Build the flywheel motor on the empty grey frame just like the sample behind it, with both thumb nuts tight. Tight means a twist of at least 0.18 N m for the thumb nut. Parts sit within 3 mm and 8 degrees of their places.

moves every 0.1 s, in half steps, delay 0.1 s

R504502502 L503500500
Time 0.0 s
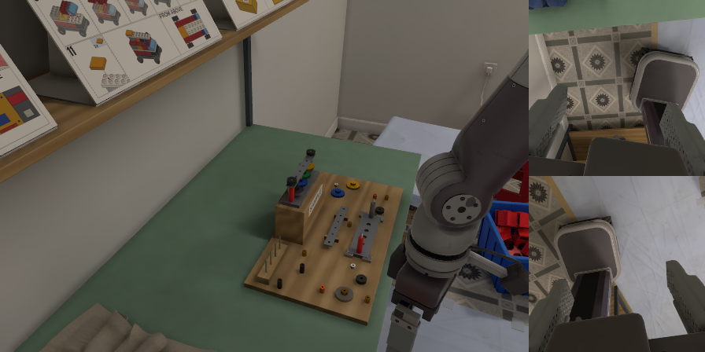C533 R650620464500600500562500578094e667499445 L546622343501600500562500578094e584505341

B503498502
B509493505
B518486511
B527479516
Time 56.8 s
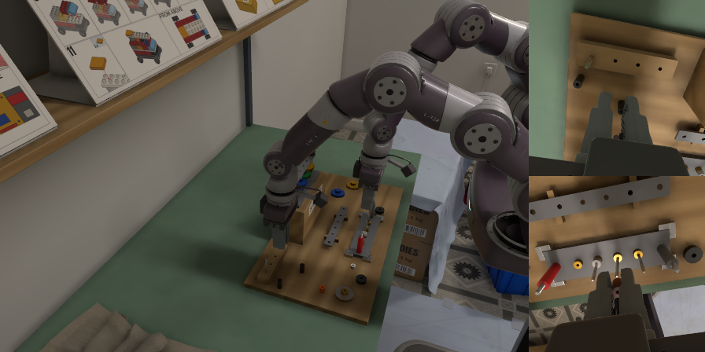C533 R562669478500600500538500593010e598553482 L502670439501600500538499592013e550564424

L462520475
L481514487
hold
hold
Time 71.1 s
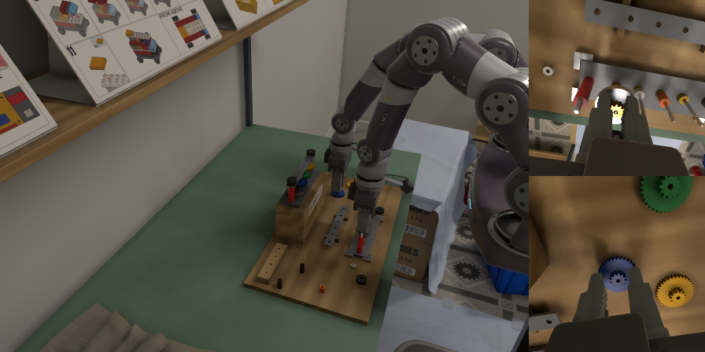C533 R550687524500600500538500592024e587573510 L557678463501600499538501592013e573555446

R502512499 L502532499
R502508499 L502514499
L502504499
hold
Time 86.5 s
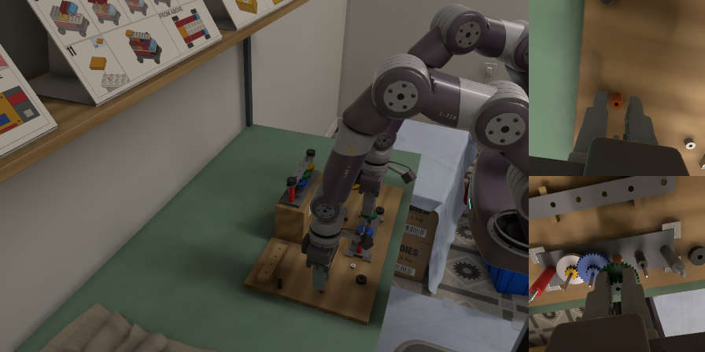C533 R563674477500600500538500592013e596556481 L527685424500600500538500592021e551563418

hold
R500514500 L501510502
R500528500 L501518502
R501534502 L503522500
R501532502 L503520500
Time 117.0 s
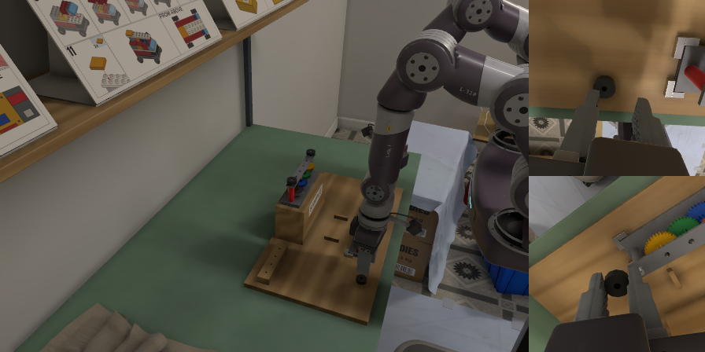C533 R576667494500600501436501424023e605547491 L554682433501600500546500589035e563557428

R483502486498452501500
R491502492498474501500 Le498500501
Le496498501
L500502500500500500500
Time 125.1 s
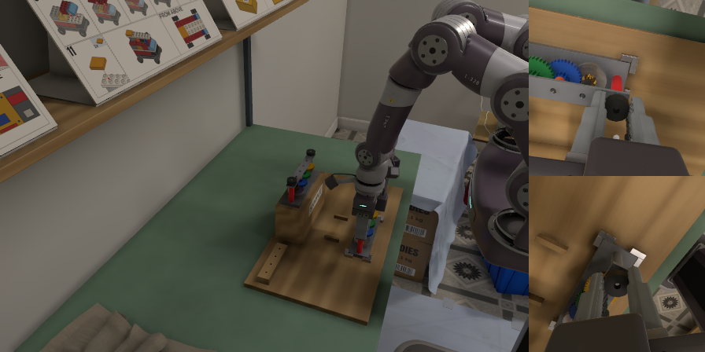C533 R570674492500600500597500525023e598553490 L555673455500600500457500410023e573552438

hold
hold
R501502502500500500510 L502502499500500500510
R501502502500500500508 L500502500500500500508
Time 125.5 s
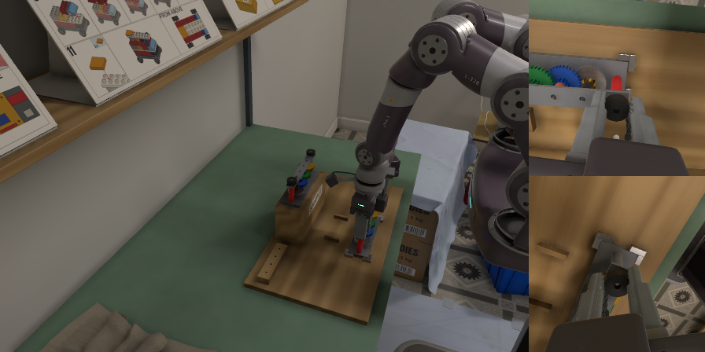C533 R570674492500600500598500520023e598553490 L555673455500600500452500412023e573552438

hold
L503502500
R502502499500492500500 L502502499500492500500
R502502499500452500500 L502502499500454500500
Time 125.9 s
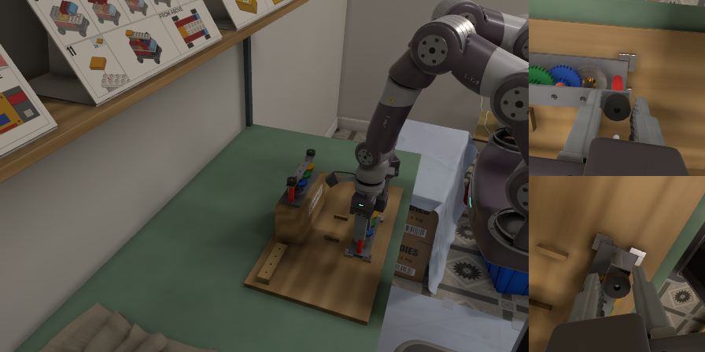C533 R571674492500600500598500520031e598553490 L555673455501600499453500412031e573552439

R500502500500410500500 L502502499500410500500
R500500500501390502500 L503502500500388500500
R502500499501386502500 L502502499500386500500
R503502500500384500500 L500500500500386500500
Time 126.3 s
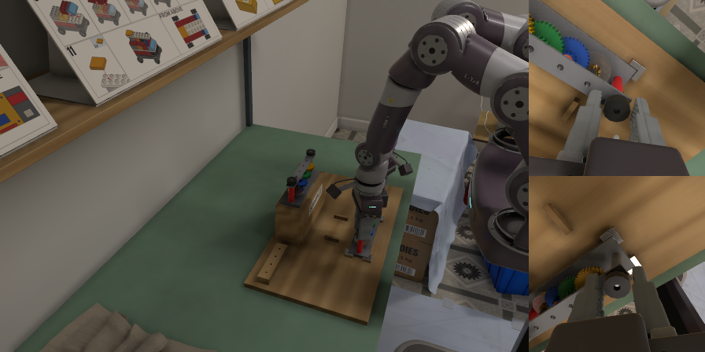C533 R570674492500600500566500575031e599553490 L555674455501600500515500401031e573552438

R503502500500384500500 L500500500500386500500
R502502499500386500500 L500502500498384501500
R502502499500386500500 L502502499498384501500
R502502499500386500500 L503502500500386500500
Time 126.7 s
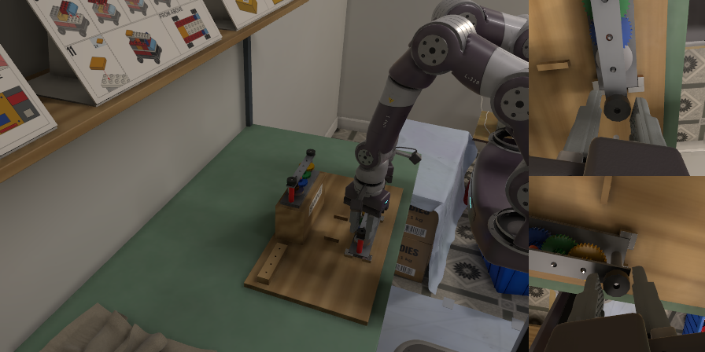C533 R571674492500600500498500600031e599553490 L555673455500600500578499437031e573552438

R500502500500384500500 L503502500500386500500
R500502500500384500500 L502502499500384500500
R500502500500386500500 L502500499500384500500
R502500499501386502500 L502500499500384500500
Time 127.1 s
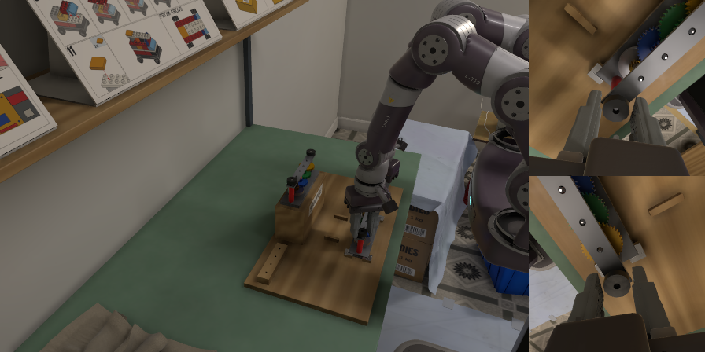C533 R571674492501600500418501557031e598553490 L555673455500600499596500527031e574552438

R502500499501384502500 L502502499500386500500
R502502499500384500500 L500502500501386502500
R502502499500386500500 L501502502501384502500
R500502500500386500500 L501502502500384500500
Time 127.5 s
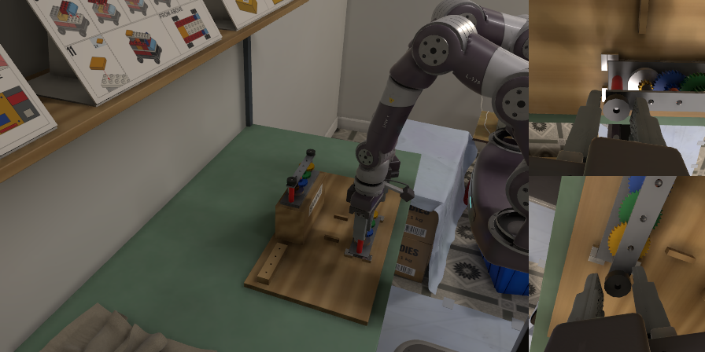C533 R571674492501600500403501475031e598553490 L555673455500600499544501590031e574552438

R501502502500388500500 L502500499502388499500
R501502502500398500500 L502500499501400502500
R502502499500416500500 L500502500500416500500
R502502499500442500500 L501502502500442500500
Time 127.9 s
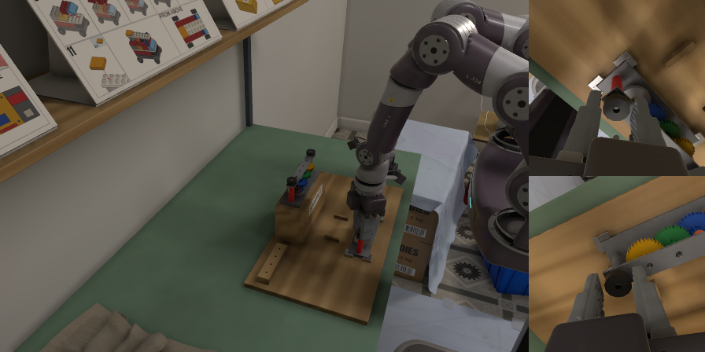C533 R571674492501600500448501415031e598553490 L555673455500600499468501595031e574552438

R500502500498466501469 L501502502500466500469
R500500500498484501500 L502502499500484500500
R503500500500496500500
hold
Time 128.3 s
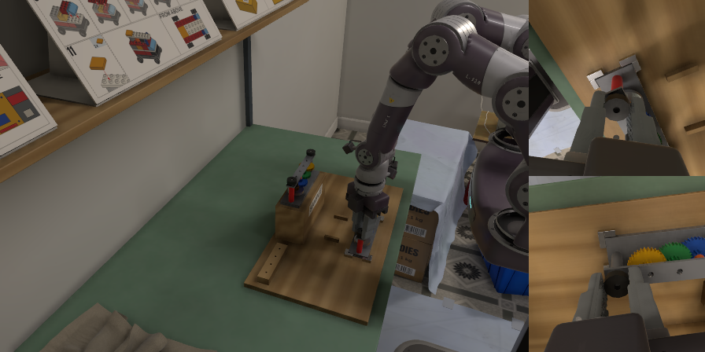C533 R570674492501600500469500405024e598553490 L555673455501600499447501585024e574552438

R503500500500510500500 L502500499501510502500
R503500500500548500500 L502500499501548502500
R503500500500590500500 L500500500500588500500
R503502500500610500500 L500500500500610500500
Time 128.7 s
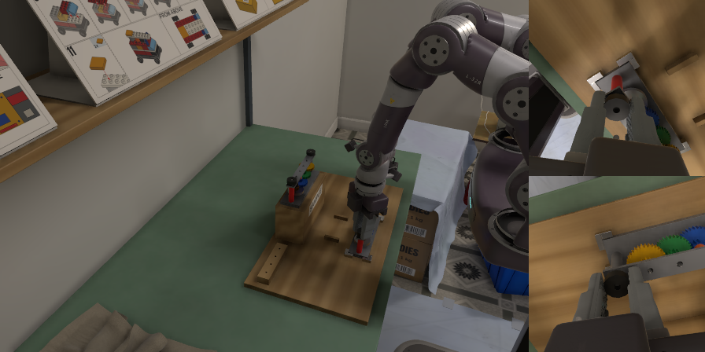C533 R570674492500600500448500415024e598553490 L555673455500600500468500595024e574552438

R501502502500614500500 L500500500500614500500
R501500502500614500500 L500500500500614500500
R500500500500614500500 L500500500500614500500
R500500500500614500500 L500502500501614502500
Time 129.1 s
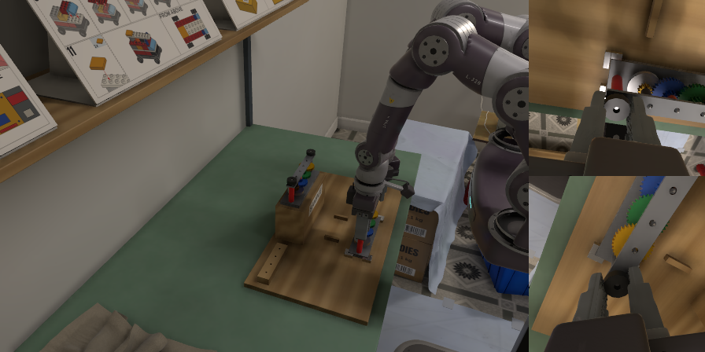C533 R571674492501600500402500482024e598553490 L555673455501600499549500587024e574552438

R501500502500614500500 L500502500501614502500
R503500500500614500500 L501500502500612500500
R503500500500612500500 L501500502500612500500
R501500502502614499500 L501502502500614500500
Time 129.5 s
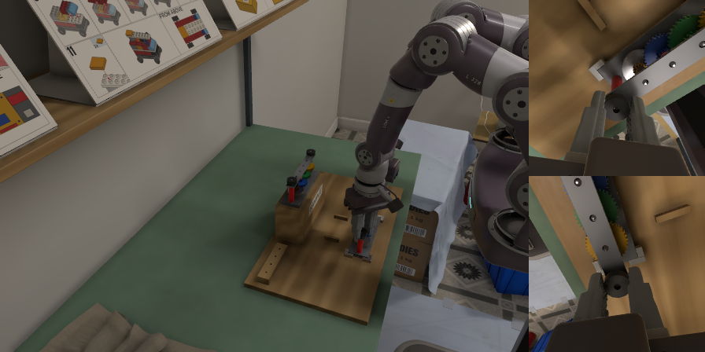C533 R571674492500600500415501552024e598553490 L555673454500600499595500532024e574552438

R501500502502614499500 L501502502500614500500
R501500502500614500500 L501502502500616500500
R501500502501614502500 L501502502501616502500
R501500502501614502500 L503502500500614500500
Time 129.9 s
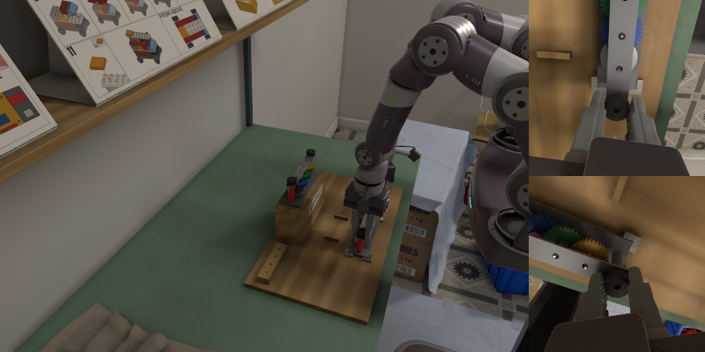C533 R571674492501600500492500600024e598553490 L555673454500600499582499442024e574552438

R501500502500614500500 L501502502500614500500
R501500502500614500500 L503502500500614500500
R501500502500614500500 L503502500500614500500
R501500502500614500500 L503502500500614500500
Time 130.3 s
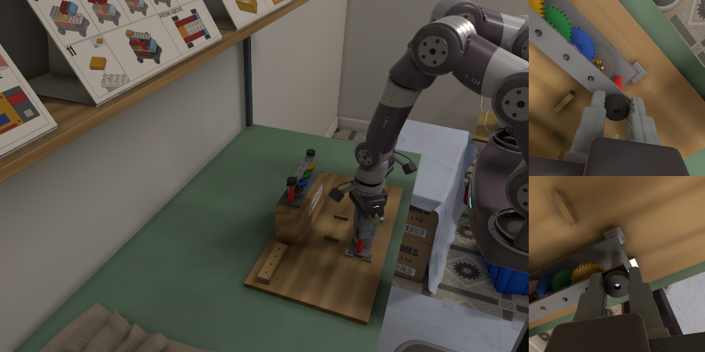C533 R570674492500600500568500573024e598553490 L555674455500600499512499401024e574552438

R501500502500606500500 L503502500500606500500
R501500502502566499500 L503502500500566500500
R501500502502526499500 L503502500500526500500
hold
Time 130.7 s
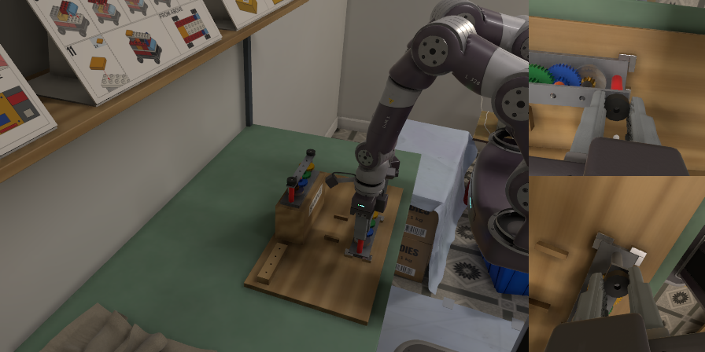C533 R570674492501600500598499521024e598553490 L555674455500600499453500412024e574552438

hold
R501500502500498500510 L503502500500498500510
R501500502500498500507 L503502500500498500507
L501502502500500500500
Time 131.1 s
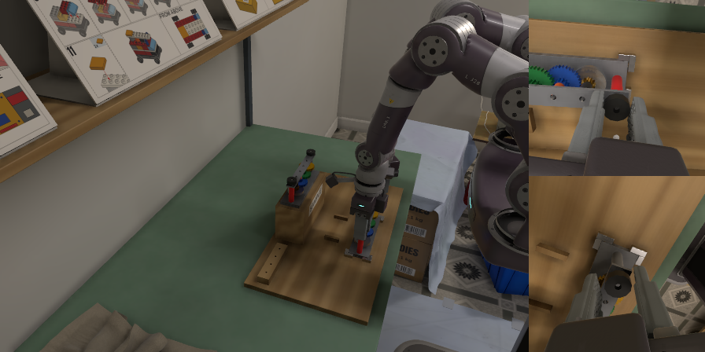C533 R570674492500600500598500520034e598553490 L555674455500600500452500412033e574552438

R503502500
R503502500500492500500 L502500499500492500500
R502502499500454500500 L502500499500452500500
R502502499501410502500 L502502499500410500500
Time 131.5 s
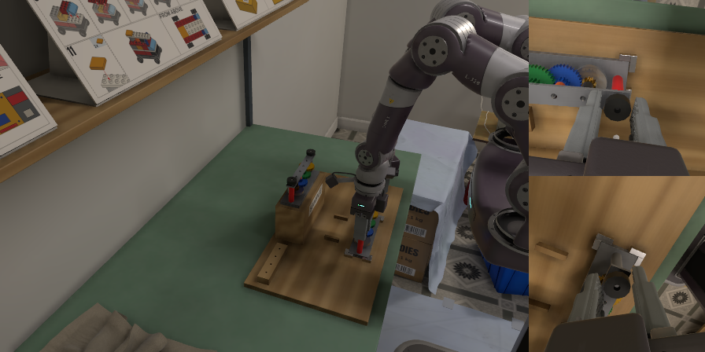C533 R571674492501600500597499526031e598553490 L555674455500600499458500409031e574552438

R502502499501388502500 L500502500500390500500
R502502499500386500500 L500500500500386500500
R500500500500386500500 L502500499500384500500
R500500500500384500500 L502502499500384500500
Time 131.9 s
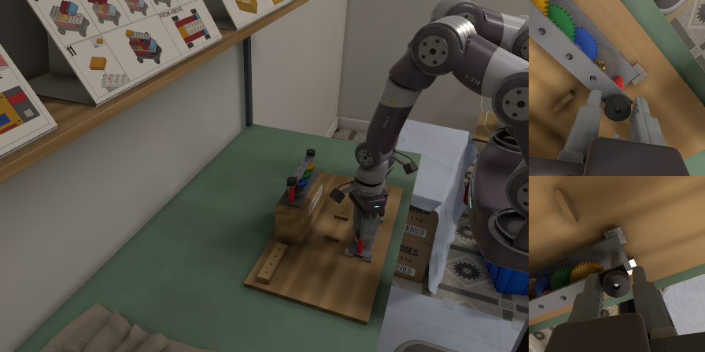C533 R571674492500600500549500587031e598553490 L555674455501600500535500406031e574552438

R502502499500384500500 L502502499500386500500
R502502499500386500500 L500502500498386501500
R503502500500386500500 L500500500498384501500
R503502500500384500500 L503500500500384500500
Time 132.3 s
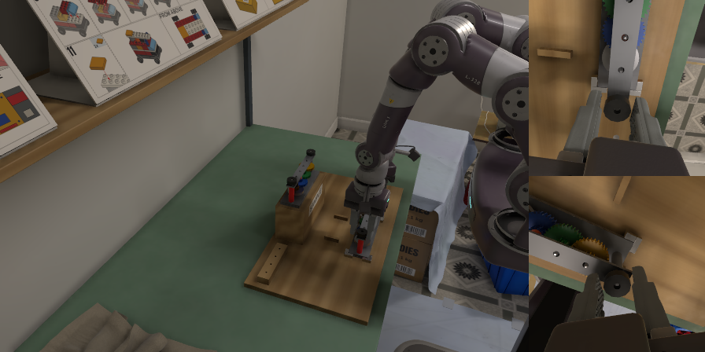C533 R570674492500600500477500597031e598553490 L555674455500600500589500454031e574552438

R502502499500384500500 L503502500500384500500
R500502500500386500500 L502502499500384500500
R500502500500386500500 L502502499500386500500
R502502499501386502500 L502500499501386502500
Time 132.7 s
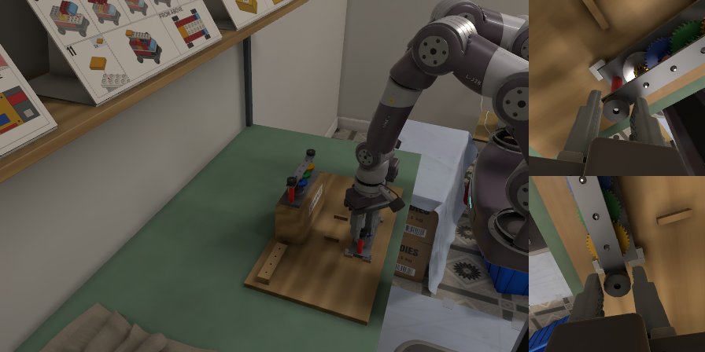C533 R570674492501600500408501538031e598553490 L555674455500600499588500547031e574552438

R502500499501384502500 L500502500501386502500
R503500500500384500500 L503502500502384499500
R500502500500386500500 L503502500502384499500
R500502500500388500500 L502502499500388500500
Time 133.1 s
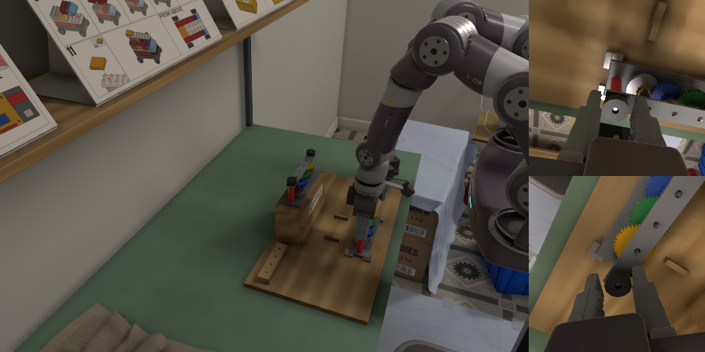C533 R571674492501600500410501456031e598553490 L555674455500600500524500597031e574552438

R502502499500398500500 L502502499500400500500
R503502500500416500500 L502502499500416500500
R502502499500442500500 L500502500500442500500
R500500500500466500469 L501502502500466500469
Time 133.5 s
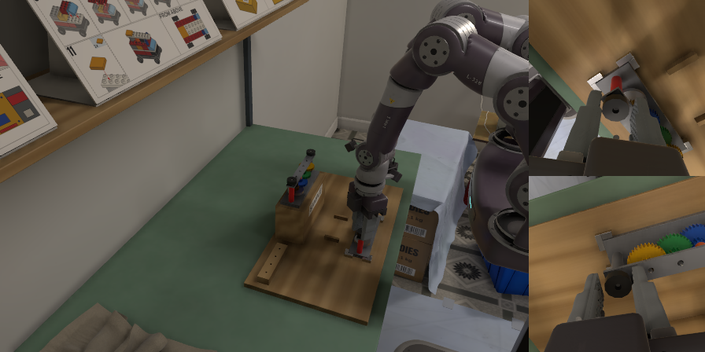C533 R571674492501600500459501409031e598553490 L555674455500600499457501590031e574552438

R500500500500486500500 L503500500500484500500
R501502502500496500500 L502500499
hold
R503502500500508500500 L500500500501510502500
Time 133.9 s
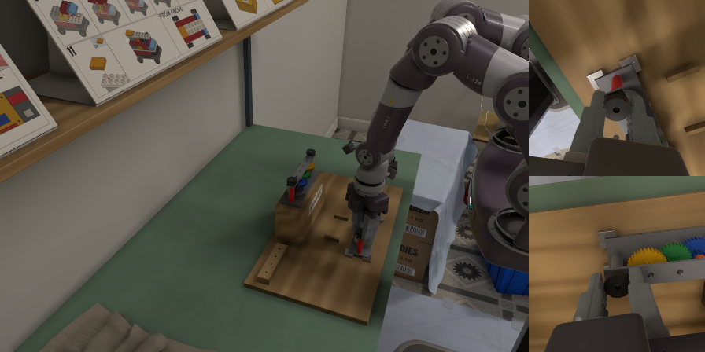C533 R570674492501600500469500405025e598553490 L555674455501600499447501585025e574552438

R503502500500548500500 L500500500501548502500
R503502500500590500500 L502500499500588500500
R503502500500610500500 L500500500500610500500
R503502500500614500500 L500500500500614500500
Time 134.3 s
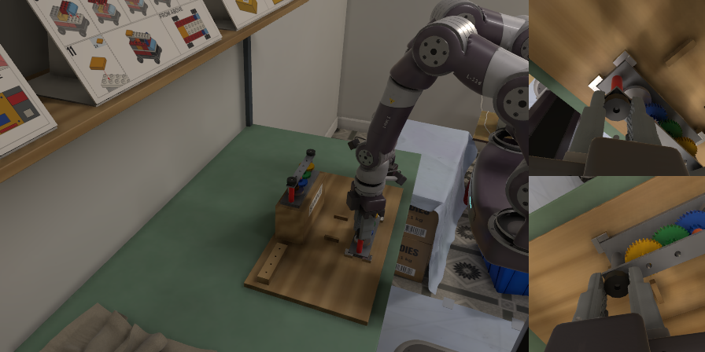C533 R570674492501600500432501427025e598553490 L555674455500600499488501599025e574552438

R503502500500614500500 L500500500500614500500
R503502500500614500500 L500500500500614500500
R503502500500614500500 L500500500500614500500
R503500500500614500500 L500500500500614500500
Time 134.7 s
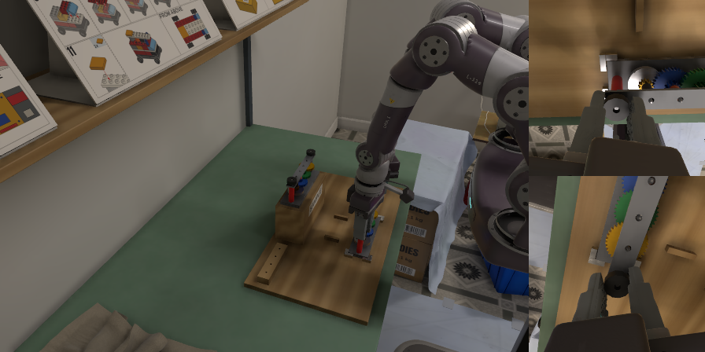C533 R570674492501600500400501502025e598553490 L555674454500600499566500575025e574552438

R503500500500614500500 L500500500500614500500
R501500502502614499500 L501502502500614500500
R501502502502614499500 L501502502500614500500
R501502502503614500500 L501502502500614500500
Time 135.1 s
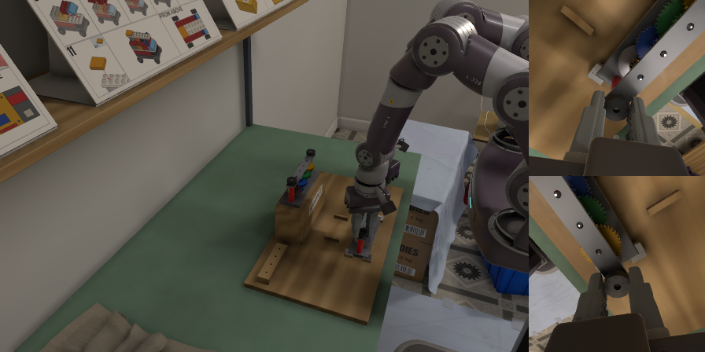C533 R571674492501600500435501576025e598553490 L555674454500600499600500501025e574552438

R501500502501614502500 L501500502500614500500
R501500502500612500500 L501500502500614500500
R501500502500614500500 L501502502500614500500
R501500502502614499500 L501502502500614500500
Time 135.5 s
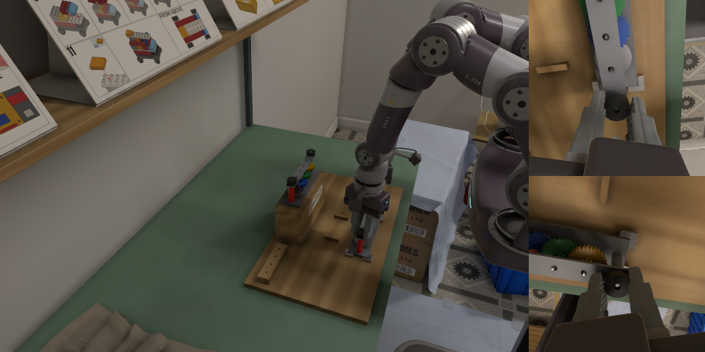C533 R571674492500600499502501600025e598553490 L555674454500600499575499434025e574552438

R501500502502614499500 L503502500500614500500
R501500502500614500500 L503502500500614500500
R501500502503614500500 L503502500500614500500
R501500502503606500500 L503502500500606500500
